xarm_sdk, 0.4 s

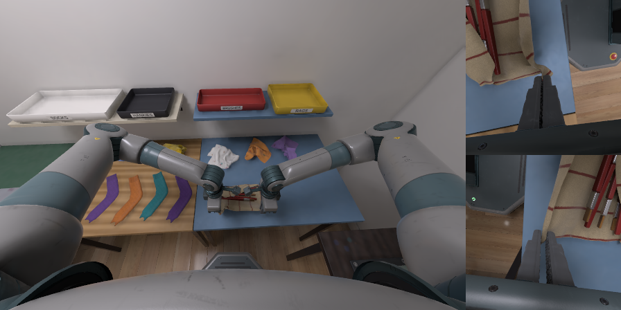R 375 -138 92, -7 -1 -100, 100 0 -7, 9. L 377 68 92, -6 0 -100, -100 0 6, 1. Base. Head 0 52. Camera 132 -1 807, 62 0 -79, 0 -100 0
right.set_servo_cartesian([374.6, -137.9, 91.9, -176.2, 0.3, 90.2])
right.set_gripper_position(58)
left.set_servo_cartesian([376.7, 67.6, 92.3, 176.4, -0.1, -90.0])
left.set_gripper_position(8)
base.move(0.0, 0.0, 0.0)
head.move(-0.1, 51.7)

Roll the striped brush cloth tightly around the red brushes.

right.set_servo_cartesian([359.7, -138.6, 63.4, -172.1, 0.3, 90.2])
right.set_gripper_position(50)
left.set_servo_cartesian([361.3, 67.4, 63.2, 172.1, 0.0, -90.0])
left.set_gripper_position(0)
base.move(0.1, 0.0, 0.0)
head.move(-0.1, 51.6)
